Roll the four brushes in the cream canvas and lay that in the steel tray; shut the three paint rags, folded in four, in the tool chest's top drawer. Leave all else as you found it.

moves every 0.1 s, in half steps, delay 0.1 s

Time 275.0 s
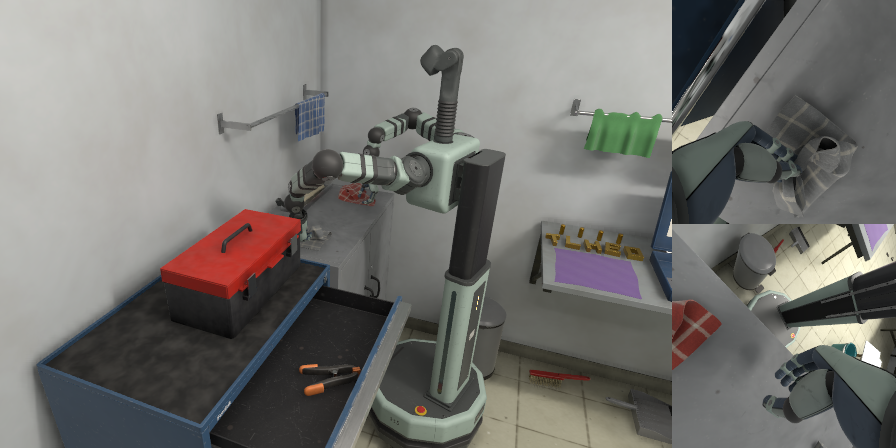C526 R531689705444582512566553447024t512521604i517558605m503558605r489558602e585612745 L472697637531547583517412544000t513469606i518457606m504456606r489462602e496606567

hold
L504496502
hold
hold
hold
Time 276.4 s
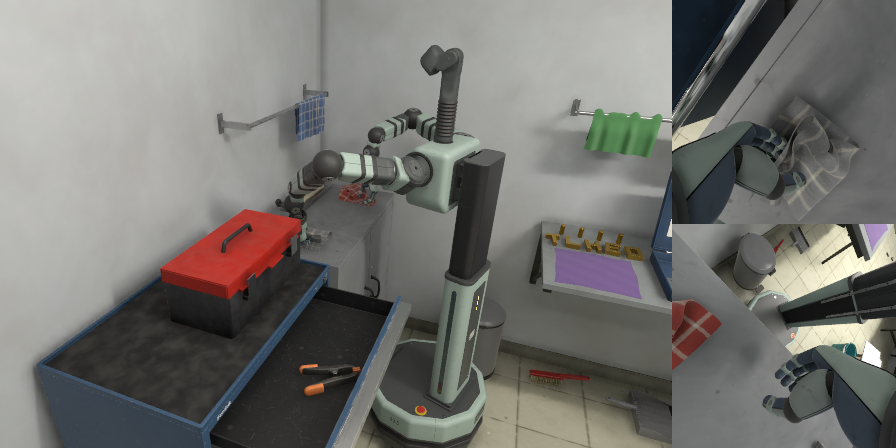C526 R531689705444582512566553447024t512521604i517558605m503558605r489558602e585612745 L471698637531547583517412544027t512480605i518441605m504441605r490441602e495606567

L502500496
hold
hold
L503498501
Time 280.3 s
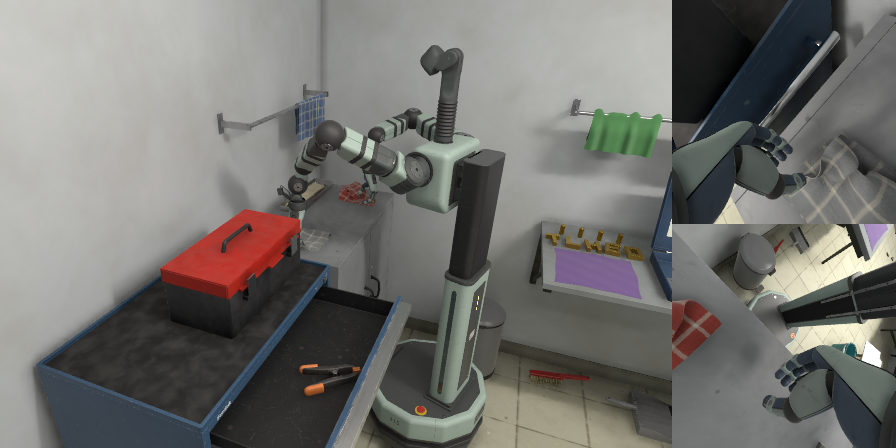C526 R531688705444582512566553447024t512521604i517558605m503558605r489558602e585612745 L466691624516588545531452582028t512481605i518441605m503440606r490440602e496586590

L519488547473500511500
L519490547475500509500
L521496546478500510500
L520504544479500509500
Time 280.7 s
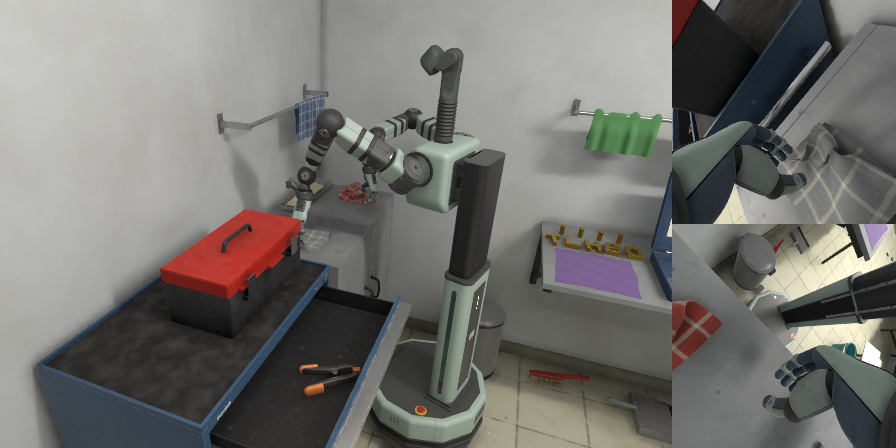C526 R531689705444582512566553447024t512521604i517558605m503558605r489558602e585612745 L469689633511595529533469589028t512481605i518441605m503440606r490440602e497584606

L520510544481500508500
L519512547481500508500
L518514545481500508500
L518514545483500507500
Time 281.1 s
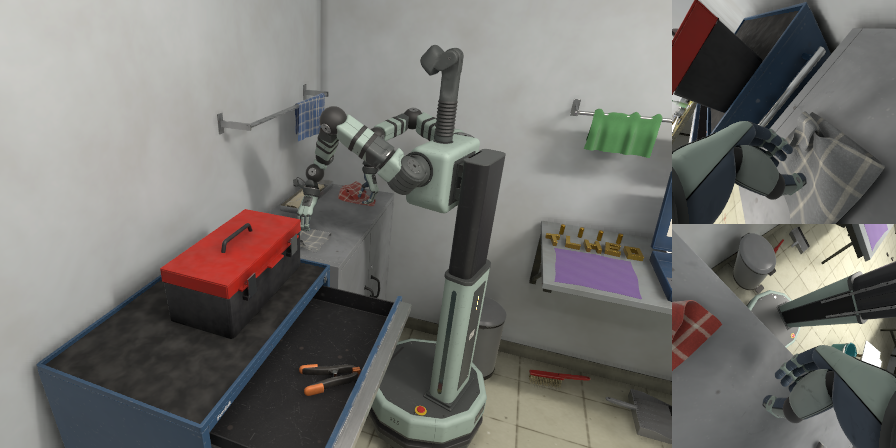C526 R531689705444582512566553447024t512521604i517558605m503558605r489558602e585611745 L474692644504599513534486593028t512481605i518441605m503440606r490440602e501589630

L519514543483502507500
L516512535486502504500
L512508526491500504500
L508504512
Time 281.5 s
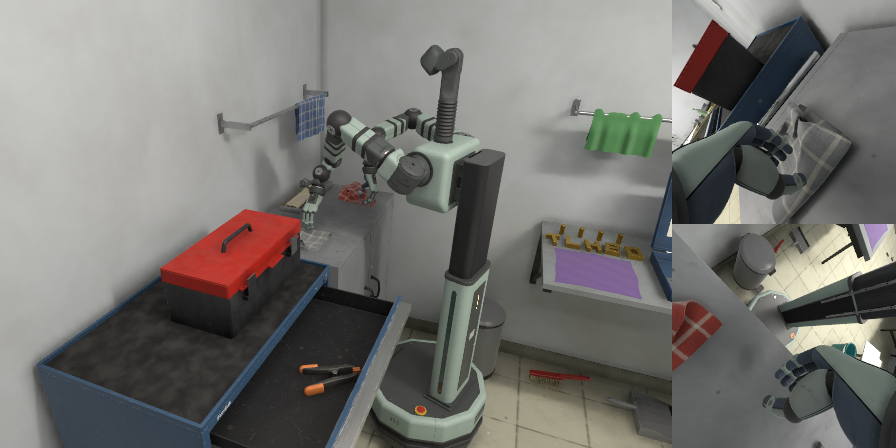C526 R531689705444582512566553447024t512521604i517558605m503558605r489558602e585611745 L476694651501600502535498593028t512481605i518441605m503440606r490440602e505593641

L503500501498500501500
hold
hold
hold
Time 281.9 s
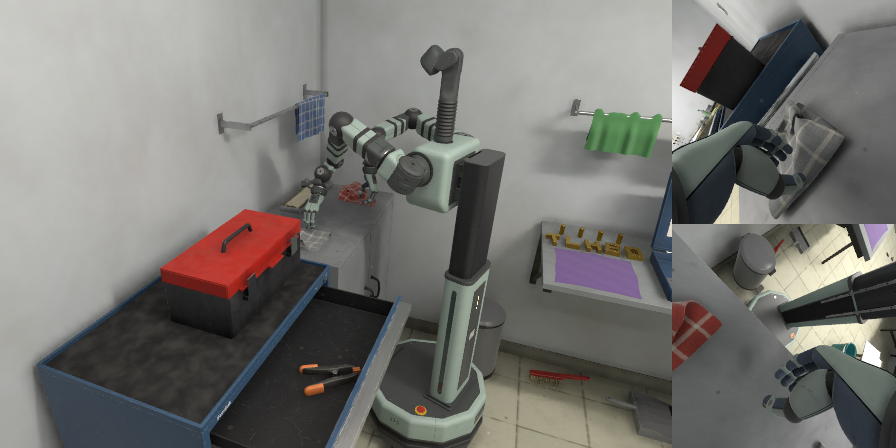C526 R531689705444582512566553447024t512521604i517558605m503558605r489558602e585611745 L477695653500600500535500594028t512481605i518441605m503440606r490440602e506595644

hold
hold
L501500497
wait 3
L503504501
L504510502
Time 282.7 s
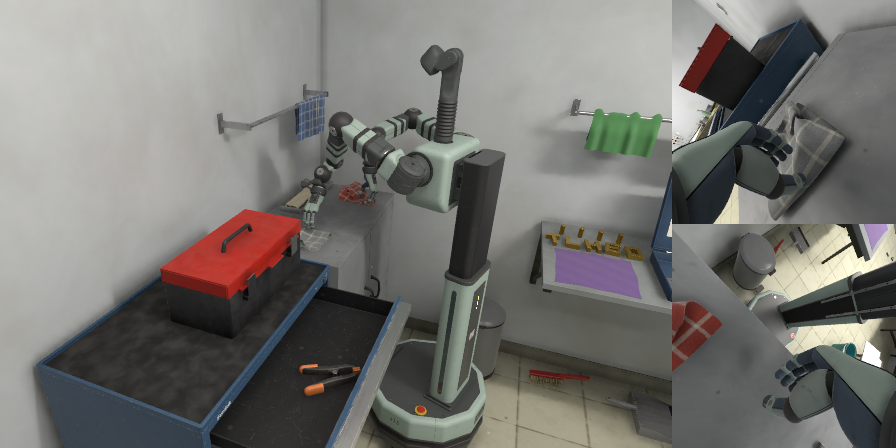C526 R531689705444582512566553447024t512521604i517558605m503558605r489558602e585611745 L477695653500600500535500594028t512481605i518441605m503440606r490440602e506595645

L504516502
L504518502
L504518502
L504516502
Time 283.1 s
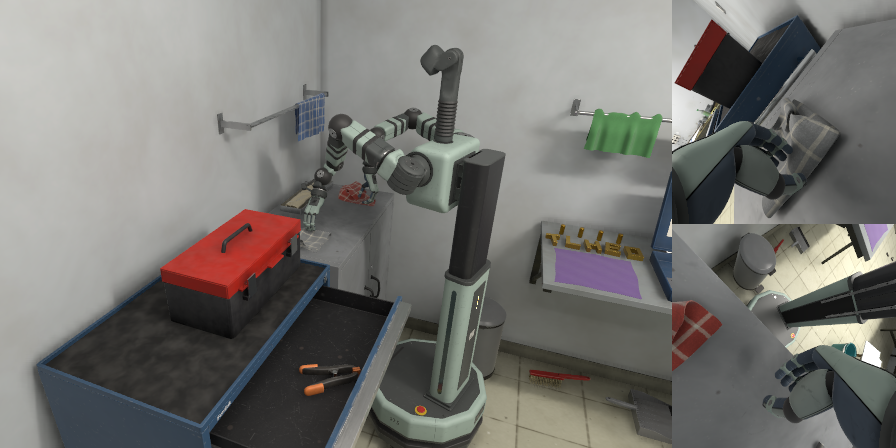C526 R531689705444582512566553447024t512521604i517558605m503558605r489558602e585611745 L477699654500600500535500594028t512481605i518441605m503440606r490440602e506599646

L503514501
L502512499
L501512497
L501510497
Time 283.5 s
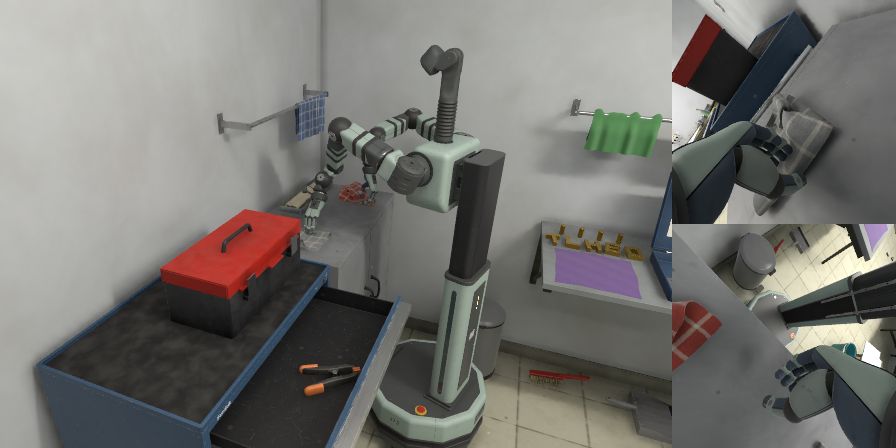C526 R531689705444582512566553447024t512521604i517558605m503558605r489558602e585611745 L478702654500600500535500594028t512481605i518441605m503440606r490440602e506601647

L502508499
L502506499
hold
hold
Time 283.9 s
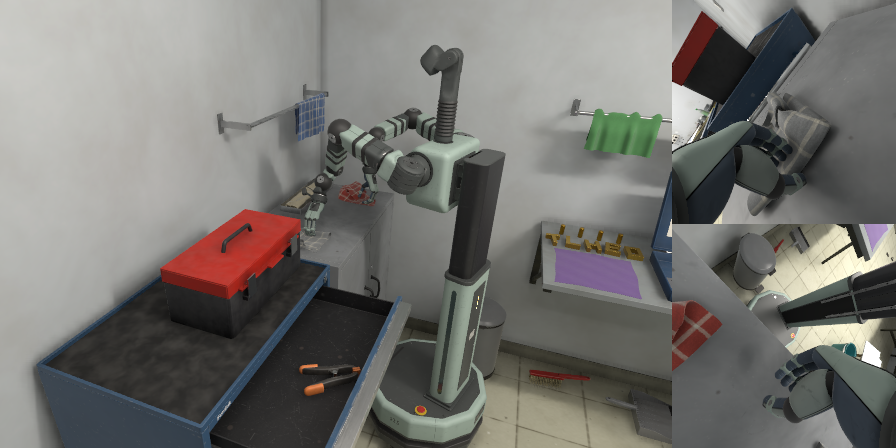C526 R531689705444582512566553447024t512521604i517558605m503558605r489558602e585611745 L477704654500600500535500594027t512481605i518441605m503440605r490440602e505602647

Lt500497500i500501500m500502500r500501500
Lt500494500i500504500m500505500r500505500
Li500504500
Lt500495500i500504500m500505500r500505500
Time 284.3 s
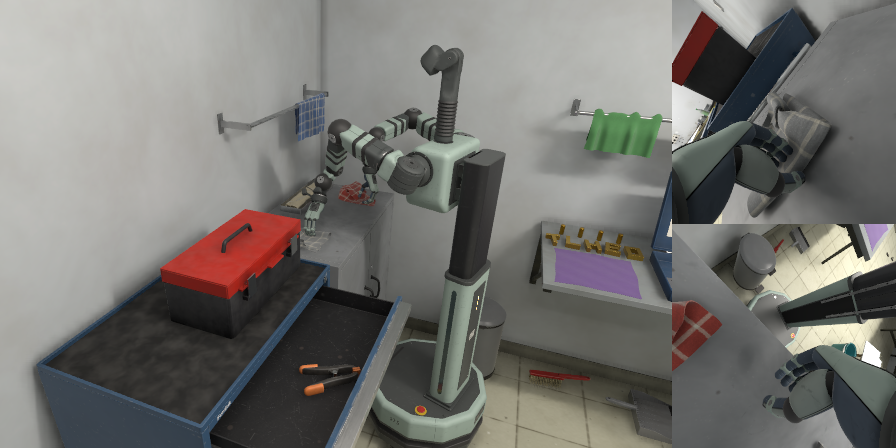C526 R531689705444582512566553447024t512521604i517558605m503558605r489558602e585611745 L477704654500600500535500594020t512476605i518444605m503444605r490444602e505602647

Lt500495500i500504500m500505500r500505500
Lt500495500i500504500m500505500
Lt500494500i500504500m500505500r500505500
Lt500493499i500505500m500505500r500505500
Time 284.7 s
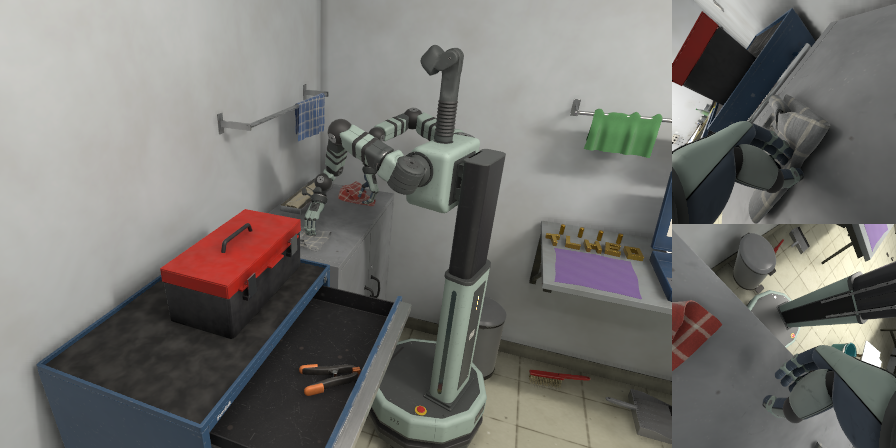C526 R531689705444582512566553447024t512521604i517558605m503558605r489558602e585612745 L477704654500600500535500594014t512474605i518447605m503447605r490449602e505602647

Lt500492499i500505500m500506500r500505500
Lt501495499i500505500m500506500r500505500
Lt501497499i500506499m500506499r500505500
Li500507499m500506499r500505500
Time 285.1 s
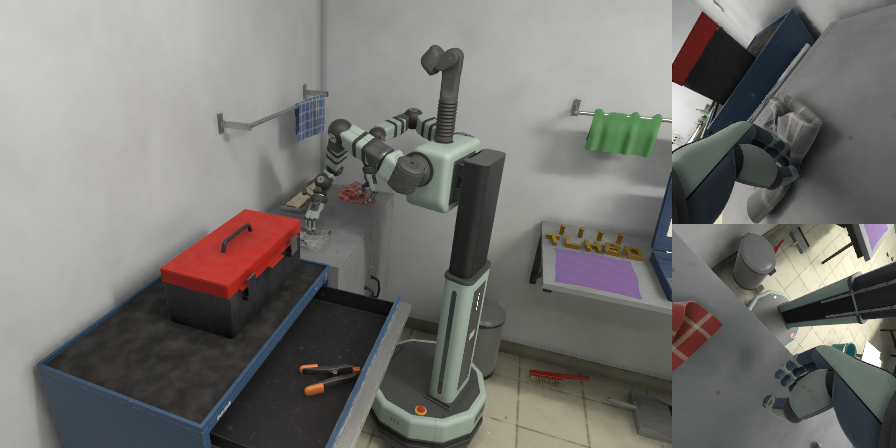C526 R531689705444582512566553447024t512521604i517558605m503558605r489558602e585612745 L477704654500600500535500594007t512472605i518451606m503453606r490455602e505602647

Li500507499m500506499r500505500
Li500506499r500505500
Li500507499m500506500
Lt501490498i499504499m500502499
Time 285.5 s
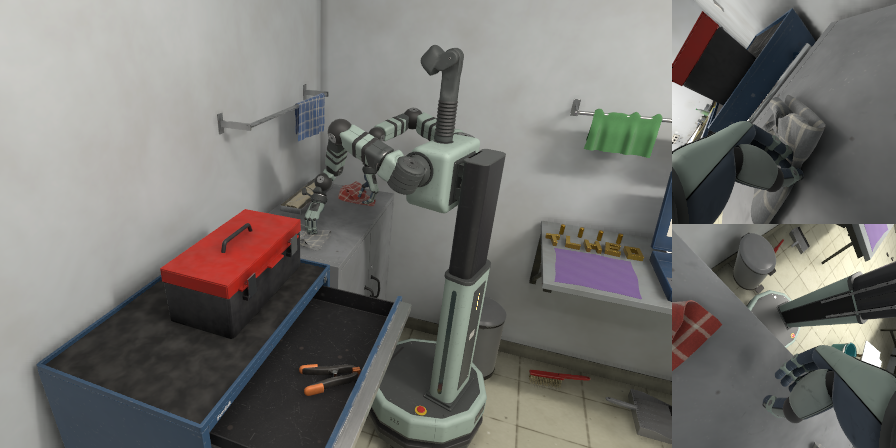C526 R531689705444582512566553447024t512521604i517558605m503558605r489558602e585612745 L477704654500600500535500594005t512475606i518456606m503458606r490461602e505602647

Lt502481495i499508497m500504498
Lt503474490i498513494m501506496
Lt503474489i498514494
hold
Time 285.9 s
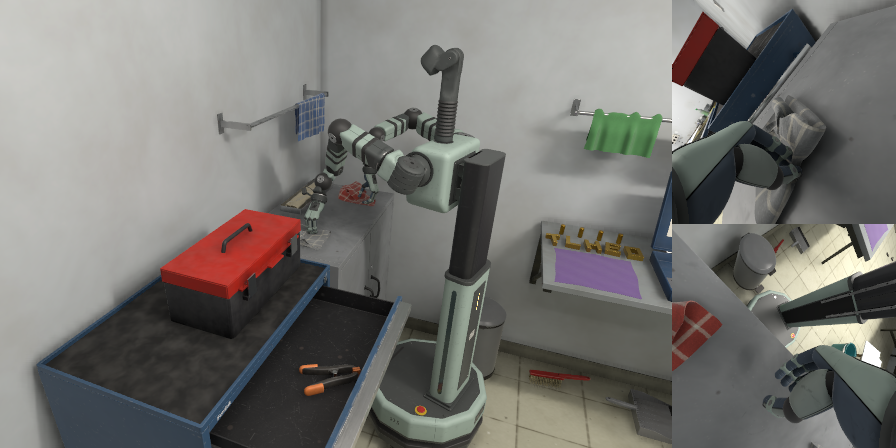C526 R531689705444582512566553447024t512521604i517558605m503558605r489558602e585611745 L477703654499600500535500594001t513470605i517456606m503458606r490462602e505602647

Li500515494
Lt503476490
hold
hold
hold
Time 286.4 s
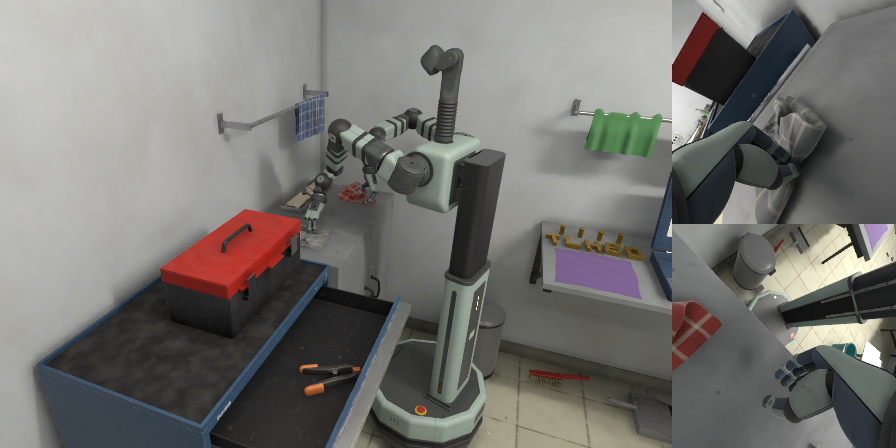C526 R531689705444582512566553447024t512521604i517558605m503558605r489558602e585612745 L477703654499600500535500594000t513470605i514457606m504458606r490462602e505602647

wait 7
L503500498
L502494496
L502486496
L501478494m500507496
L501474494
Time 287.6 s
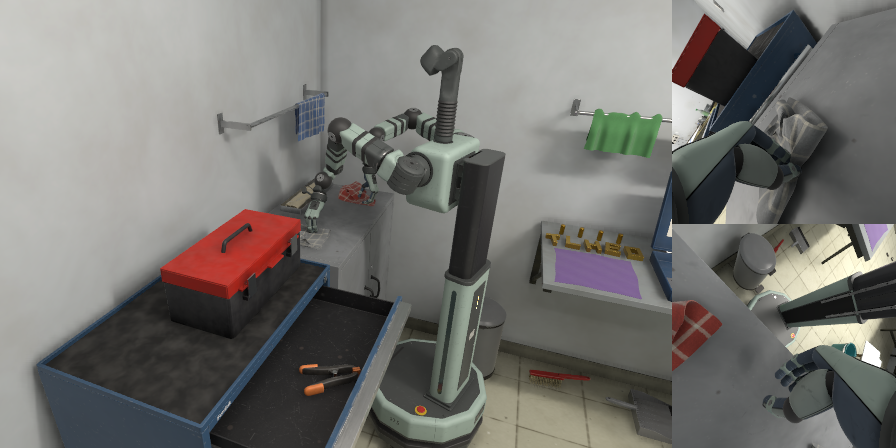C526 R531689705444582512566553447024t512521604i517558605m503558605r489558602e585612745 L477702654500600500535500594000t513470605i514457606m504458605r490462602e506601647

L500472493
L499470491
L499470488
L498468487
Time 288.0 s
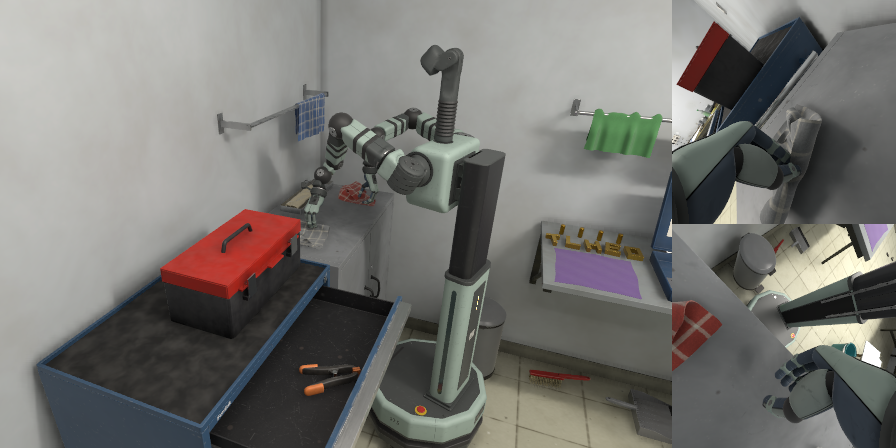C526 R531689705444582512566553447024t512521604i517558605m503558605r489558602e585611745 L477696653500600500535500594000t512470605i514456606m503458605r490462602e506596645

L498466487
L497464485
L496464483e497480481
L498464482
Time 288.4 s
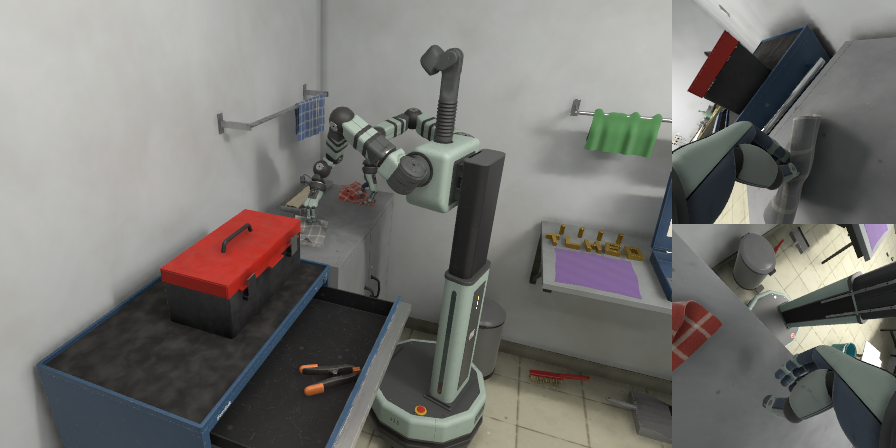C526 R531688705444582512566553447024t512521604i517558605m503558605r489558602e585611745 L476687649500600500535500594000t512470605i514456606m503458605r490462602e506589640

L497464485
L499464484
L499464484
L499462481
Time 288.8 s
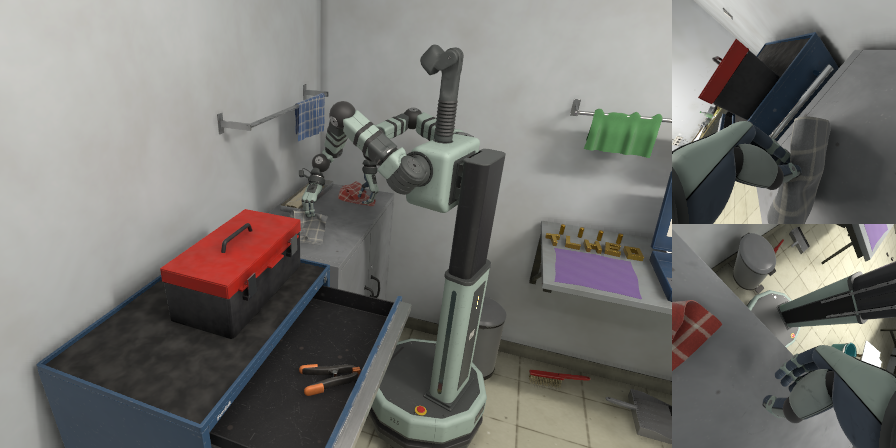C526 R531689705444582512566553447024t512521604i517558605m503558605r489558602e585611745 L475680646500600500535500594000t512470605i514456606m503458605r490462602e507583635

L498460479
L498458479e519470485
L500458478e527466489
L501456480e526470488
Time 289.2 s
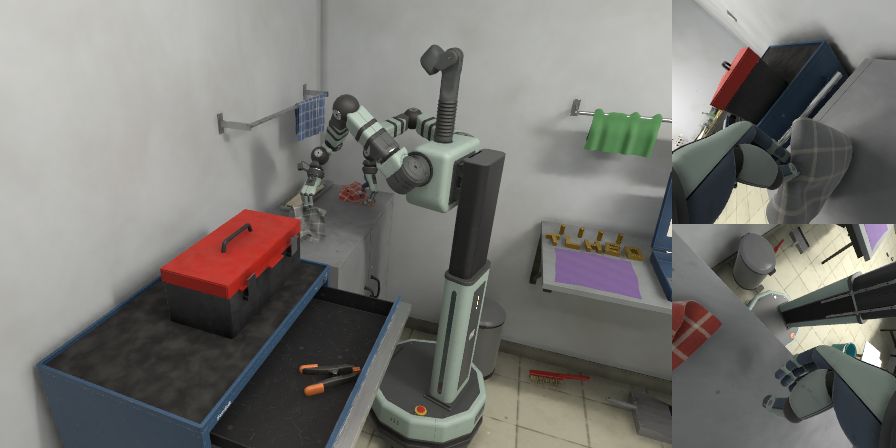C526 R531689705444582512566553447024t512521604i517558605m503558605r489558602e585611745 L474672643500600500535500594000t512470605i514456606m503458605r490462602e510578631

L501458480
L501466483
L501476487
L500488493
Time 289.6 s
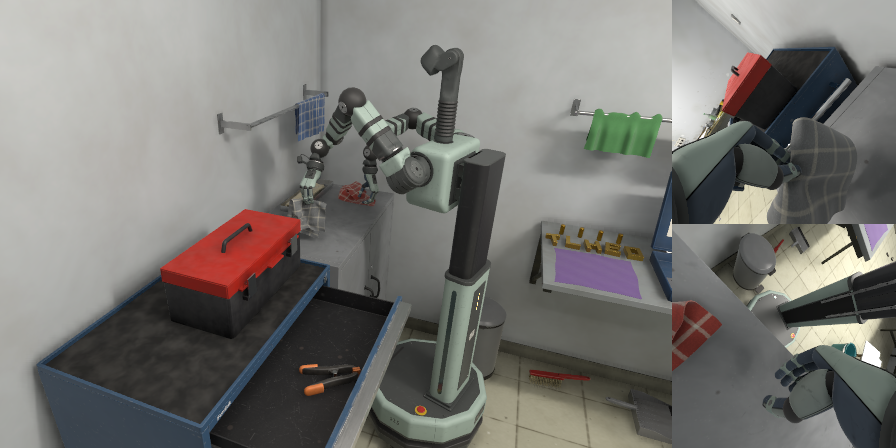C526 R531688705444582512566553447024t512521604i517558605m503558605r489558602e585611745 L474664639500600500535500594000t512470605i514456606m503458605r490462602e514572627

L501494497
hold
hold
hold
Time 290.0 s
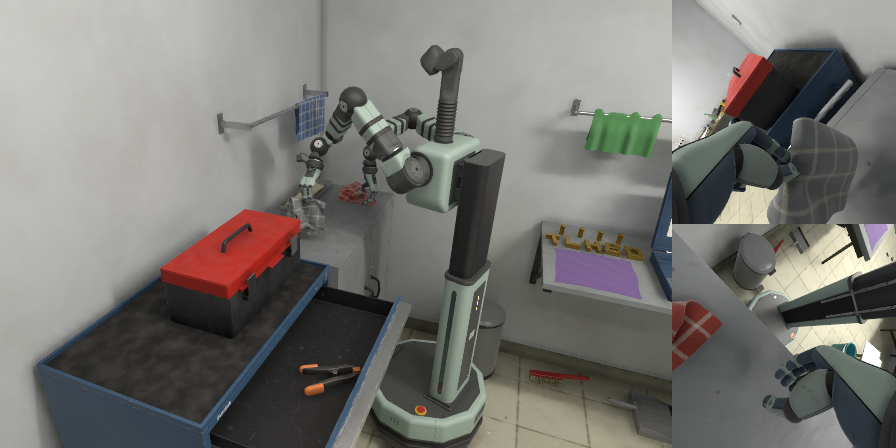C526 R531689705444582512566553447024t512521604i517558605m503558605r489558602e585611745 L474663638500600500535500594000t512470605i514456606m503458605r490462602e515571627

hold
hold
hold
hold
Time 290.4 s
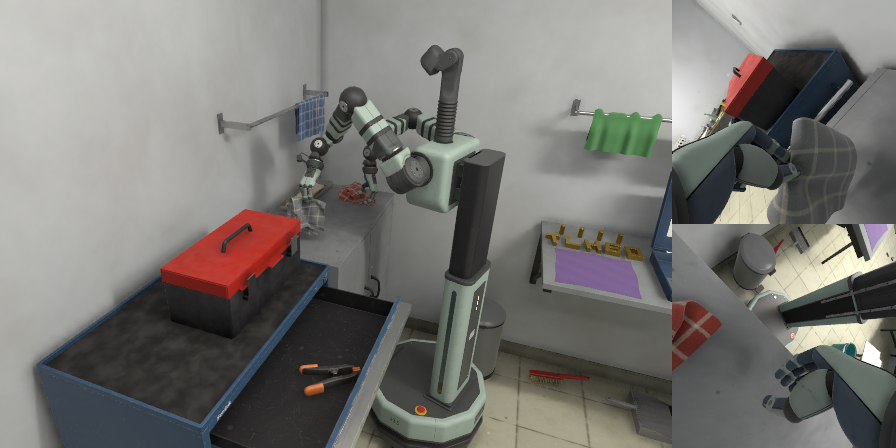C526 R531689705444582512566553447024t512521604i517558605m503558605r489558602e585611745 L474663638500600500535500594000t512470605i514456606m503458605r490462602e515571627

hold
hold
hold
L513494498
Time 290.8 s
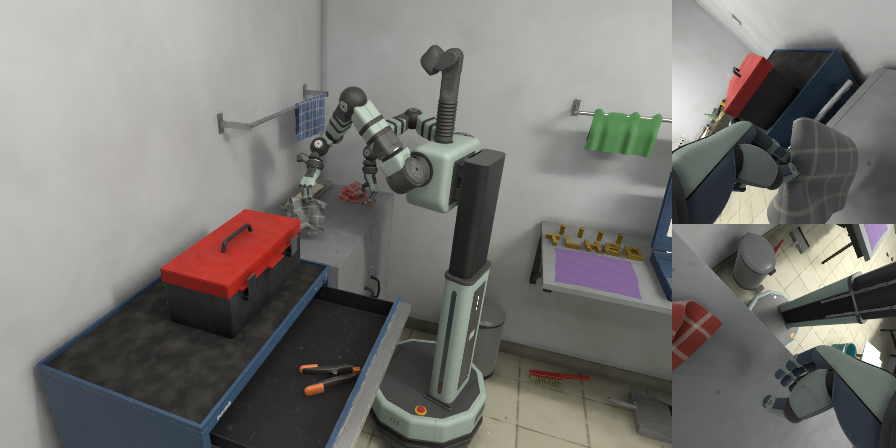C526 R531689705444582512566553447024t512521604i517558605m503558605r489558602e585612745 L474663638500600500535500594000t512470605i514456606m503458605r490462602e515571627

L527486497
L540476495
L550472493
L556470494
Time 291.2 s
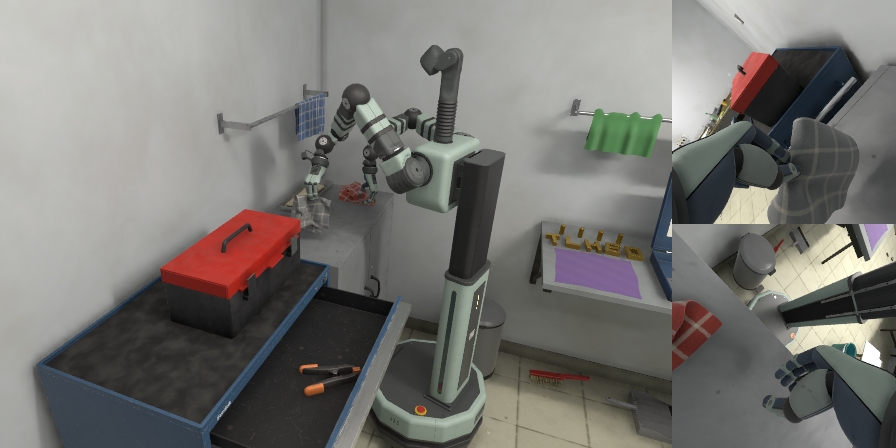C526 R531689705444582512566553447024t512521604i517558605m503558605r489558602e585611745 L480660638500600500535500594000t512470605i514456606m503458605r490462602e517568625

L554470495
L553470493
L552472494
L543476496
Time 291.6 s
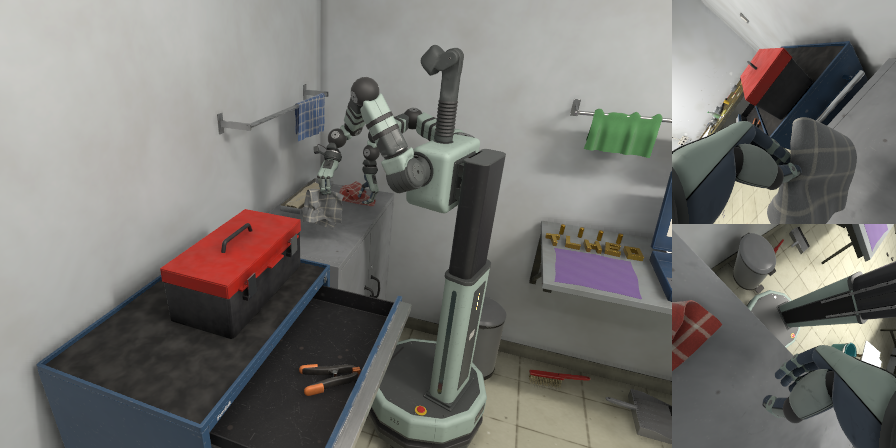C526 R531689705444582512566553447024t512521604i517558605m503558605r489558602e585612745 L493653637500600500535500594000t512470605i514456606m503458605r490462602e525562620

L531482496
L517490496
L506496498
hold
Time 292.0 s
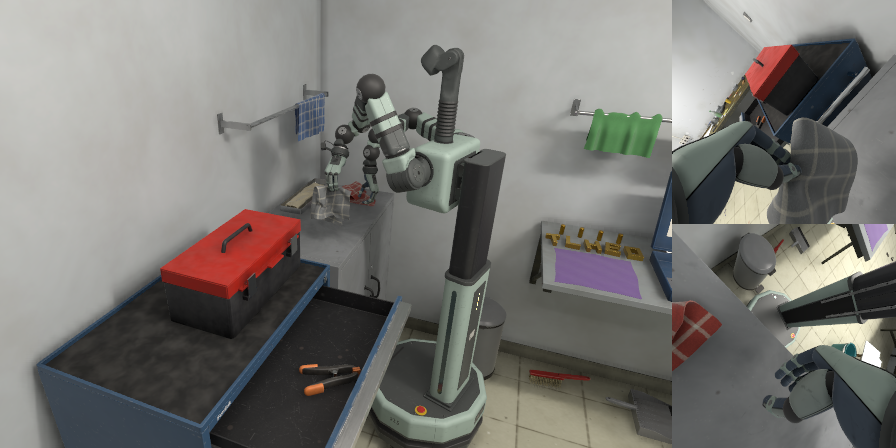C526 R531689705444582512566553447024t512521604i517558605m503558605r489558602e585612745 L497651637500600500535500594000t512470605i514456606m503458605r490462602e528560618

L502500499
hold
B500500502
B499501510
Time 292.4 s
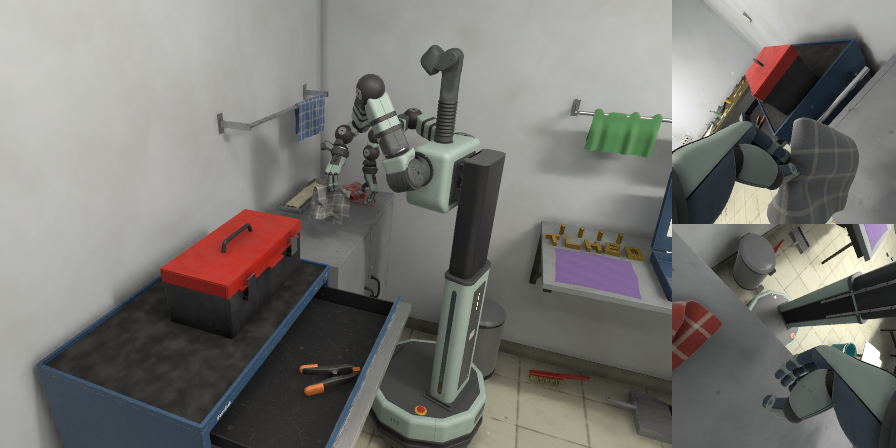C526 R531689705444582512566553447024t512521604i517558605m503558605r489558602e585612745 L497651637500600500535500594000t512470605i514456606m503458605r490462602e528560618

B499502522
B498503534
B497503544
B496504554
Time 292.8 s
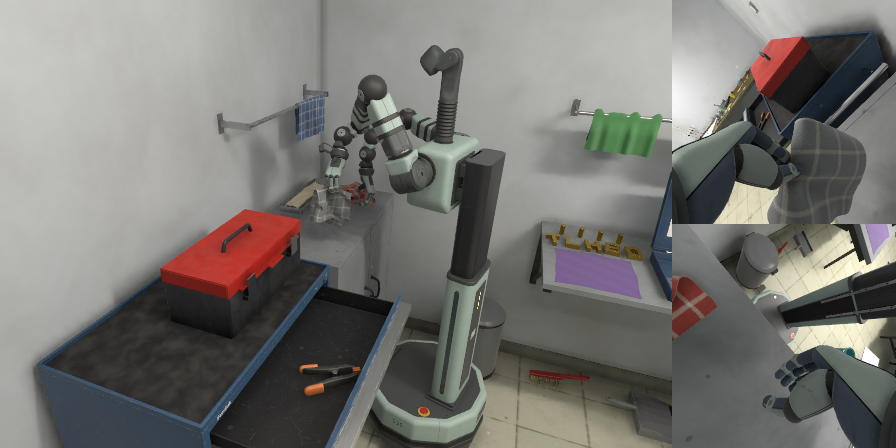C526 R526689698443582508570553452024t512521604i517558605m503558605r489558602e579612743 L497651628500600500528500596000t512470605i514456606m503458605r490462602e529560613

B496505562
B496505569
B495505574
B495506577
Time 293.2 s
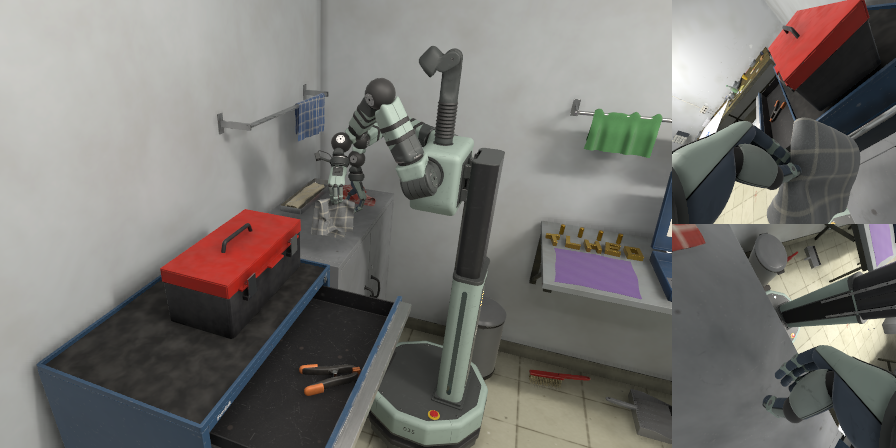C526 R515689679443582497578553467024t512521604i517558605m503558605r489558602e559612734 L500651604500600500509500600000t512470605i514456606m503458605r490462602e534560597

B495506578
B495506577
B495506574
B495505570
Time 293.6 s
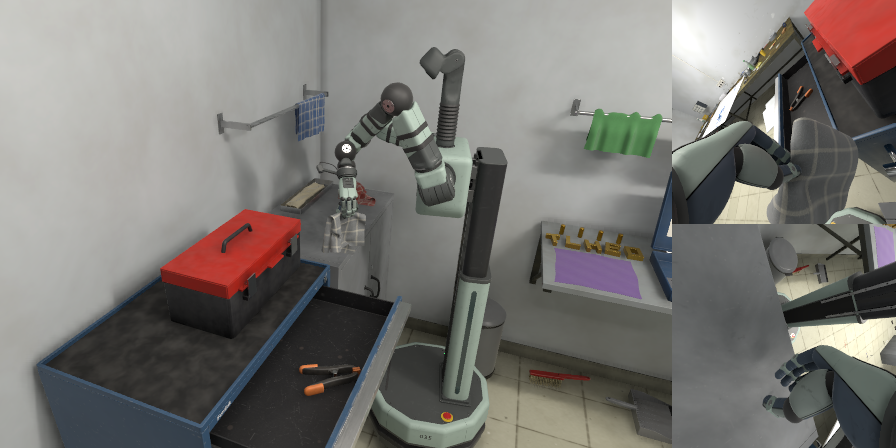C526 R506689650446582482584553488024t512521604i517558605m503558605r489558602e532611712 L511651574500600500483500599000t512470605i514456606m503458605r490462602e547560573

B495504563
B496504555
B497504545
B498503535
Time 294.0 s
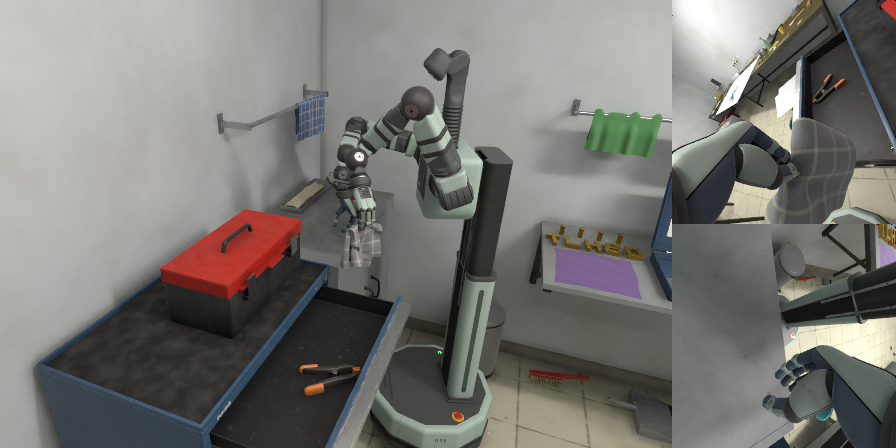C526 R505688632449582474585553501024t512521604i517558605m503558605r489558602e522611699 L522651558500600500468500595000t512470605i514456606m503458605r490462602e556560564

B499502523
B500501512
hold
hold
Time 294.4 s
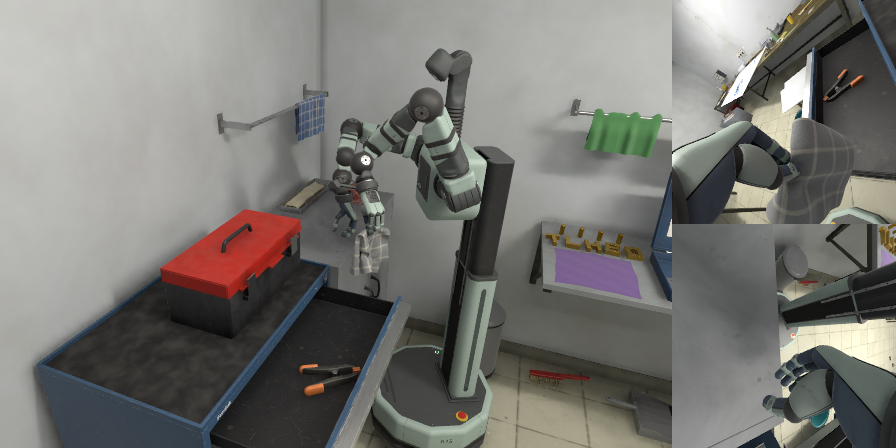C526 R505689625451582471585553506024t512521604i517558605m503558605r489558602e517612692 L526651552500600500462500593000t512470605i514456606m503458605r490462602e561560559

hold
hold
hold
hold
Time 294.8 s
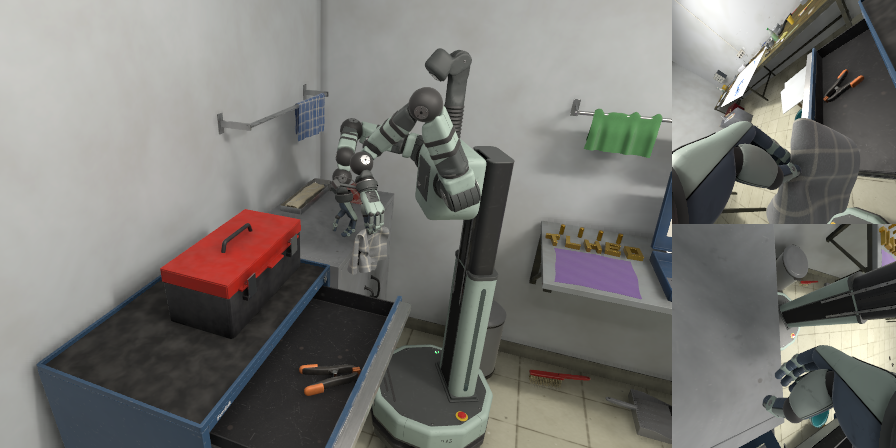C526 R505689626451582471585553506024t512521604i517558605m503558605r489558602e517612692 L526651552500600500462500593000t512470605i514456606m503458605r490462602e561560559

E503500
E521502
E551505
E582508
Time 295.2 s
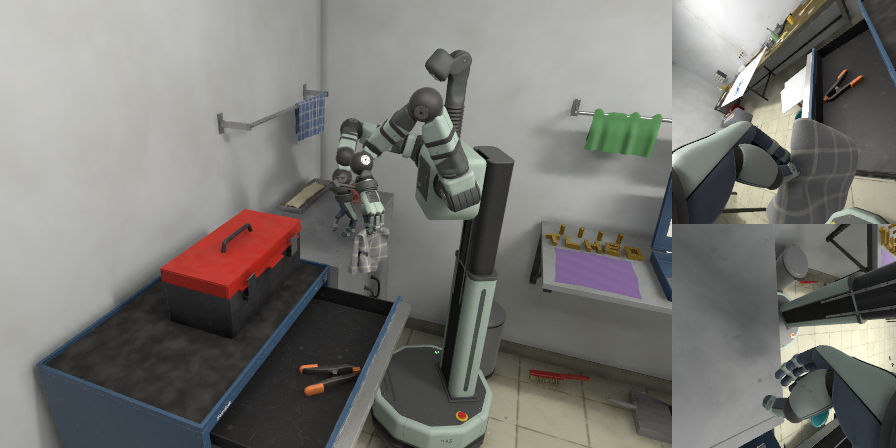C526 R505689626451582471585553506024t512521604i517558605m503558605r489558602e517612692 L526651552500600500462500593000t512470605i514456606m503458605r490462602e561560559

E597510
E590509
E563506
hold
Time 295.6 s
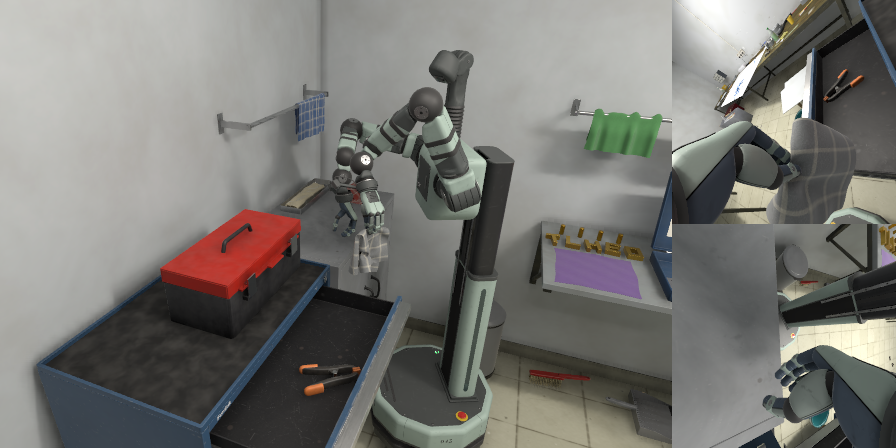C526 R505689625451582471585553506024t512521604i517558605m503558605r489558602e517612692 L526651552500600500462500593000t512470605i514456606m503458605r490462602e561560559

hold
hold
hold
hold
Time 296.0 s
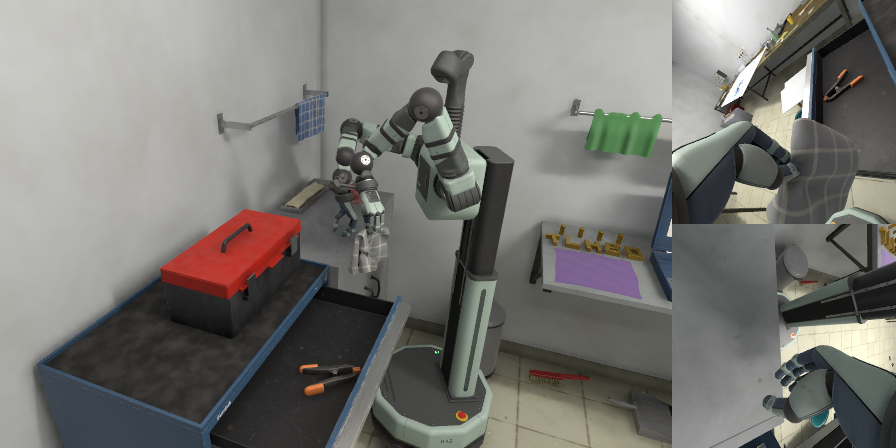C526 R505689626451582471585553506024t512521604i517558605m503558605r489558602e517612692 L526651552500600500462500593000t512470605i514456606m503458605r490462602e561560559

hold
hold
hold
L497502490502506501500
L493508477504512501500
